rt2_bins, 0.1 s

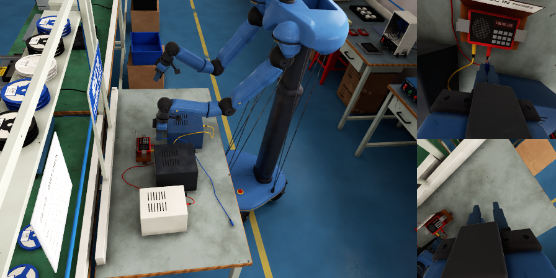R 639 -130 268, 34 -19 -92, -49 -87 0, 30. L 648 200 105, 14 1 -99, -3 -100 -1, 8. Base. Camera 690 1509 1352, -17 -71 -69, -98 15 9

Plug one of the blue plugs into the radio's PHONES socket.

0 128 128 128 128 128 128 173 128 128 124 128 128 128 255 128 128 128
